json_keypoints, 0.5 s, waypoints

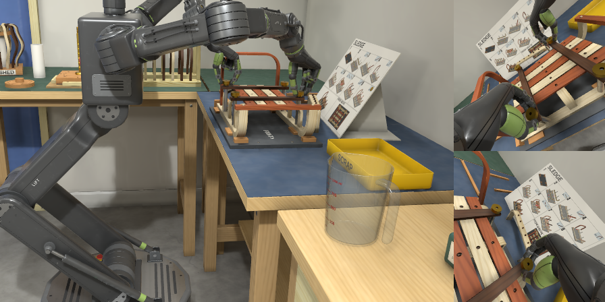R 572 -105 974, -1 0 -100, 85 52 -1, 20, tips 14 30 124, 24 65 125, 6 65 125, -10 41 58, -21 41 52. L 372 60 975, 0 0 -100, -100 -2 0, 20, tips 15 -29 124, 24 -64 126, 7 -64 125, -10 -41 58, -21 -41 52. Base. Camera 120 -1477 1264, 16 93 -33, 99 -16 4
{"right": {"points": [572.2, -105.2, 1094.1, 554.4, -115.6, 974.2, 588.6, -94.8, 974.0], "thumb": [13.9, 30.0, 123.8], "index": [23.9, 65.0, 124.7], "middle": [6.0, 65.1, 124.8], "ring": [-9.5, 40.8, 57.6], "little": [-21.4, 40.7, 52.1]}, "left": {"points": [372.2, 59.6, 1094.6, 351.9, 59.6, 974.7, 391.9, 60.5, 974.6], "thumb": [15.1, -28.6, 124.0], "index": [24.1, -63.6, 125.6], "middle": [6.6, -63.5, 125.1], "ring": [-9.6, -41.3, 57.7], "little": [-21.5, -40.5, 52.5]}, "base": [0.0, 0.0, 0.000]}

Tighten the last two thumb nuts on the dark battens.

{"right": {"points": [571.0, -103.4, 1094.9, 558.7, -100.6, 974.9, 583.1, -107.3, 974.9], "thumb": [16.7, 41.1, 120.8], "index": [22.8, 59.3, 123.3], "middle": [6.0, 59.3, 122.9], "ring": [-10.5, 41.7, 56.6], "little": [-21.1, 40.9, 51.8]}, "left": {"points": [372.7, 60.7, 1094.9, 363.2, 70.3, 975.0, 380.9, 52.7, 974.8], "thumb": [16.4, -41.7, 120.2], "index": [22.8, -56.1, 123.6], "middle": [6.4, -57.1, 122.4], "ring": [-10.6, -42.3, 55.7], "little": [-21.2, -40.7, 52.3]}}
